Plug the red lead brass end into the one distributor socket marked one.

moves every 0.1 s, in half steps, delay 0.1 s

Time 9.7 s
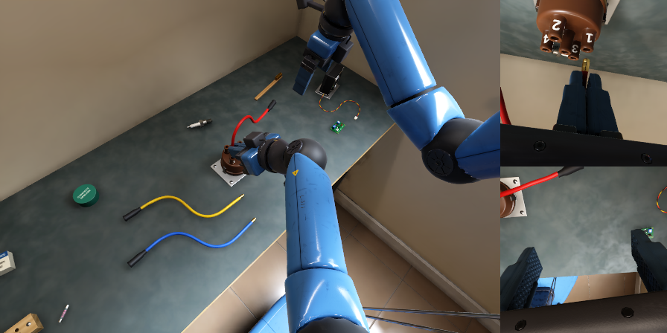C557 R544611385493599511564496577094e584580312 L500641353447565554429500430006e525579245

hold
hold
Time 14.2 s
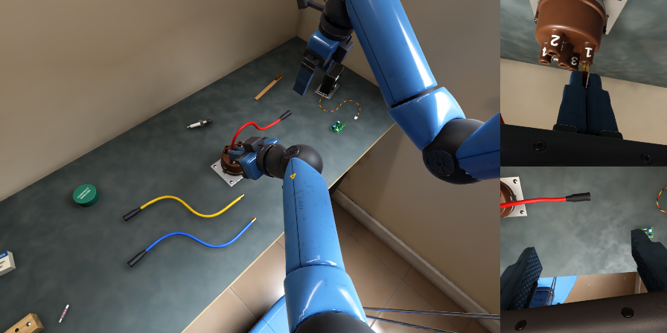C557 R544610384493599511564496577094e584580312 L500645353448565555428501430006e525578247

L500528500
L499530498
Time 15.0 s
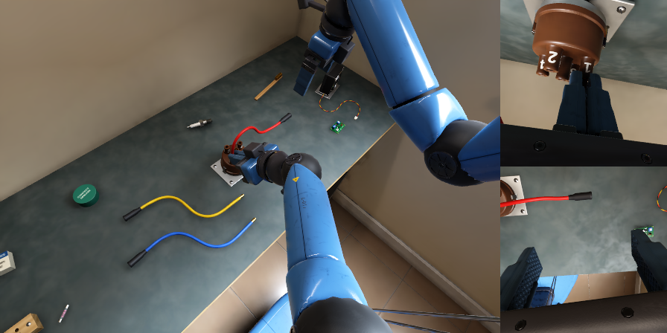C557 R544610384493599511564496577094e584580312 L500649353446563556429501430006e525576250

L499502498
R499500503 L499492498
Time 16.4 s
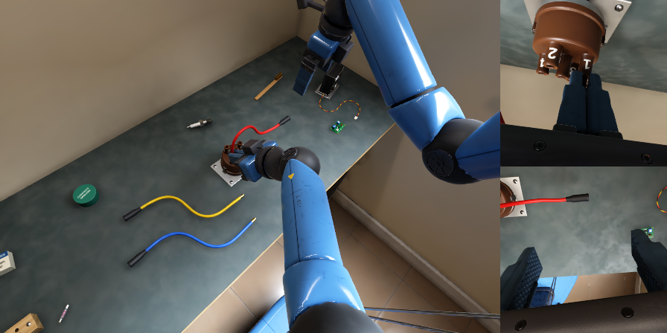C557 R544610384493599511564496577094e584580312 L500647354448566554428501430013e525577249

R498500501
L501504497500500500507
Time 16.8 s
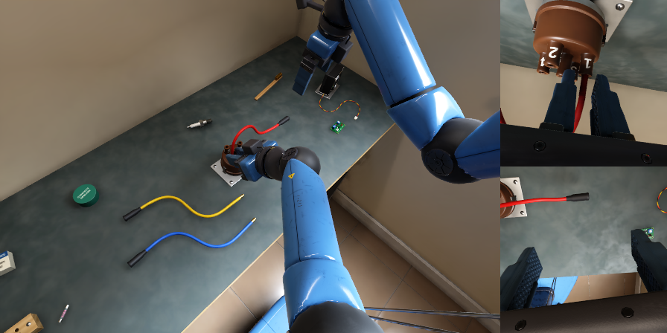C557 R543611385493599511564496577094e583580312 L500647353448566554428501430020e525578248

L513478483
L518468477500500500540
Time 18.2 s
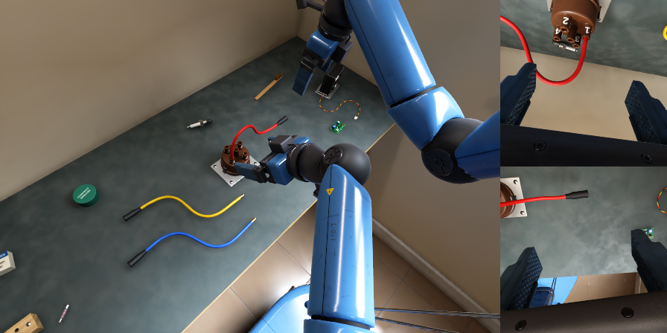C557 R543611384493599511564496577094e583580312 L512628341448566554429501430093e526584231

hold
hold
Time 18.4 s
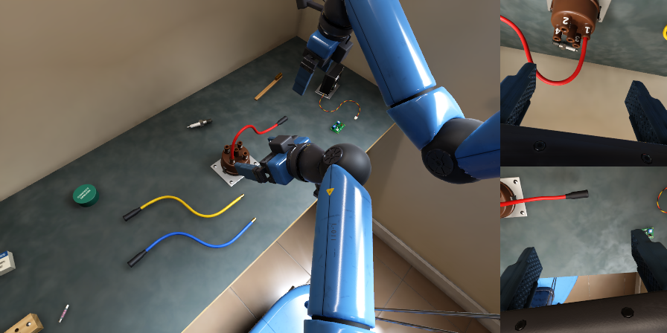C557 R543610384493599511564496577094e584580312 L512628341448566554429501430093e526584231

hold
hold
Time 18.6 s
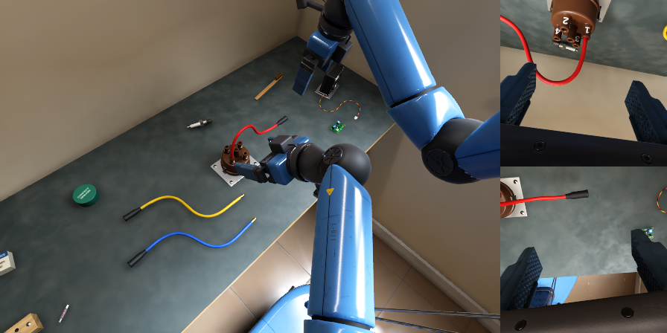C557 R543611384493599511564496577094e584580312 L512628341448566554429501430093e526584231

hold
hold
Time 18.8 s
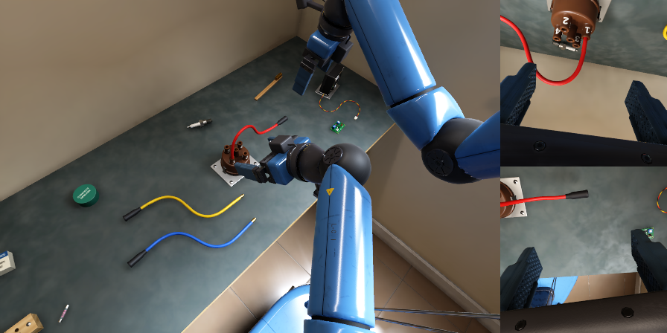C557 R543611384493599511564496577094e584580312 L512628341448566554429501430093e526584231

done
